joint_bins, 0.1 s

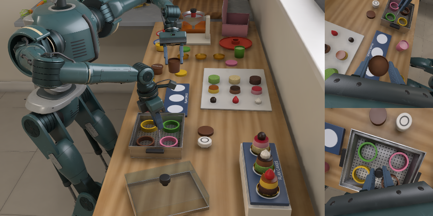R joints 105 40 -115 103 -84 61 9, 490 -145 73, 15 17 -97, 77 -64 1, 21. L joints 114 78 -113 128 -76 52 -17, 397 206 148, 27 -52 -81, -89 -46 0, 51. Torso joints 378. Base. Camera 1038 -1208 838, -38 77 -51, 90 43 -4

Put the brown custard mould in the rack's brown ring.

128 128 128 128 128 128 128 116 128 128 128 128 128 128 128 105 128 128 128 128
